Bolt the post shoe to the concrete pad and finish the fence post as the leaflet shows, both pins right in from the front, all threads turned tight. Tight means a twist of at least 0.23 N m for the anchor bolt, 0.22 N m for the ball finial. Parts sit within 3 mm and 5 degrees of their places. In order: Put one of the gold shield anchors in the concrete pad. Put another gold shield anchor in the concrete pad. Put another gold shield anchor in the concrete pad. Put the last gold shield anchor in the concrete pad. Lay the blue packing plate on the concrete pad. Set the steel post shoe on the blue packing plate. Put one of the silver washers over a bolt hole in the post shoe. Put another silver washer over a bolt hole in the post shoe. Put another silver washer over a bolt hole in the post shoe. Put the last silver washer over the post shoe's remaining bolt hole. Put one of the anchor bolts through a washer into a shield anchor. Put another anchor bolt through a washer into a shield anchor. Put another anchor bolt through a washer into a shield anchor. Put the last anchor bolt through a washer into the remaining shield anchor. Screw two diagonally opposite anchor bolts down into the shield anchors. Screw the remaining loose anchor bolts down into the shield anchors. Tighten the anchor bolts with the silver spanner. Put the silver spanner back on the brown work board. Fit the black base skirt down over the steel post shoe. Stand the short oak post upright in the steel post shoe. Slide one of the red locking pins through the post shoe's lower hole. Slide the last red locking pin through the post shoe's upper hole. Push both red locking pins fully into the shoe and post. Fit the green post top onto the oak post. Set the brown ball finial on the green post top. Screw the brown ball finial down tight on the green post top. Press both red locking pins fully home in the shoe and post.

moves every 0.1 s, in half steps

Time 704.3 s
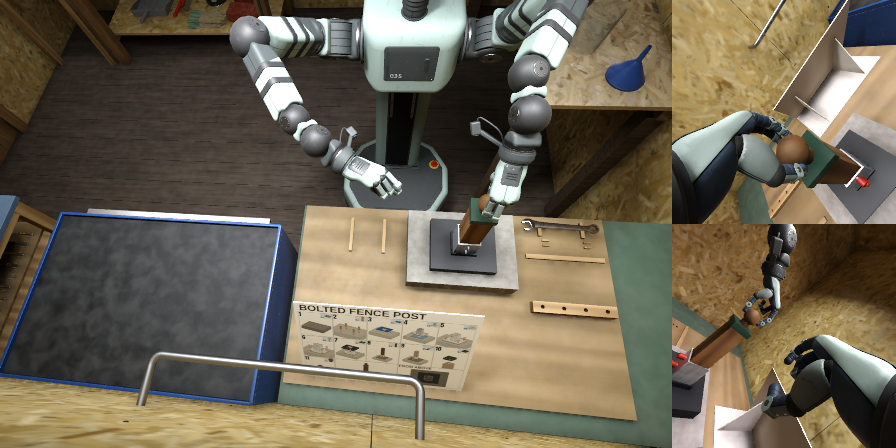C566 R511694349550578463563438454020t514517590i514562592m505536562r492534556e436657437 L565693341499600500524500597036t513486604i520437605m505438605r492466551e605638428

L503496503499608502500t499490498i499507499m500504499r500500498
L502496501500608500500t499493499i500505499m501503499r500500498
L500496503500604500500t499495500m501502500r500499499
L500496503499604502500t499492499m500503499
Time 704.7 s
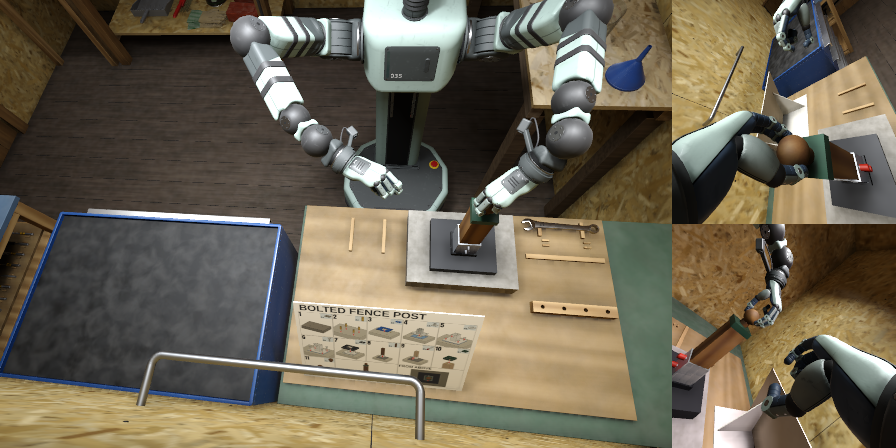C566 R512693350550578463563438454020t514517590i514562592m505536562r492534556e436657437 L565693341500600501587500549038t513487604i520437605m505437605r492466548e610646419

L502498504499578502500t500496500i499503500m500502500
L502498504500534500500t500499500i499500500m499500500r500501500
L500496506501500498500t500500499i500499500m500499500
L500498506500484500500t500501500i500499500
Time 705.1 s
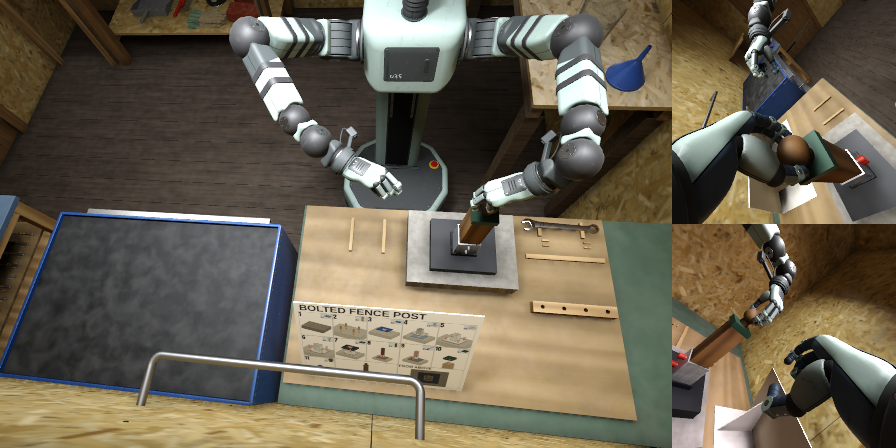C566 R511694349550578463563438454020t514517590i514562592m505536562r492534556e436657437 L565693341500600500600500509040t512488605i520435605m505436605r492466548e607652413

L502498504500458500500i500499500m500499500
L502498501502424501500t500501500i500498500m500498500
L500498503500406500500t500504500i500495500m500494500r500500501
L502500504501400498500t500505500i500494500m500493500r500500504
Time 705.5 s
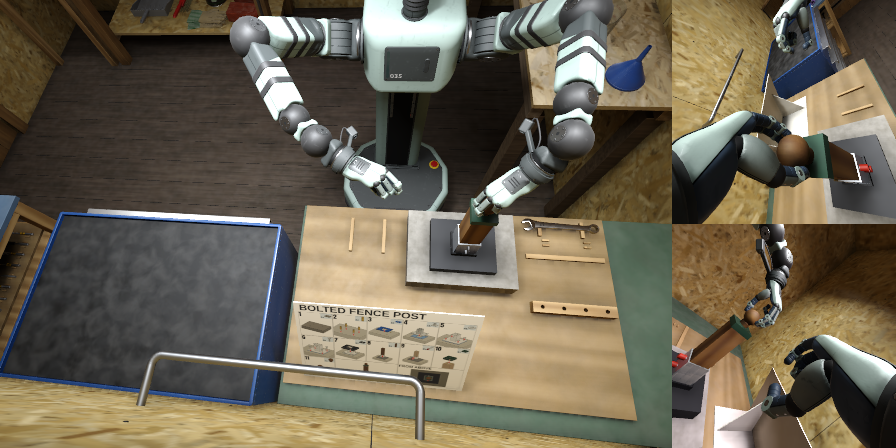C566 R511694349550578463563438454020t514517590i514562592m505536562r492534556e436657437 L565692341499600501588501548043t512489604i520433605m505434605r492466548e610644422

L500500503501400498500r500501505
L499500502498398499500t500502500r500500505
L499498502498400499500
L499498502500400500500t500499500m501500500r500500502
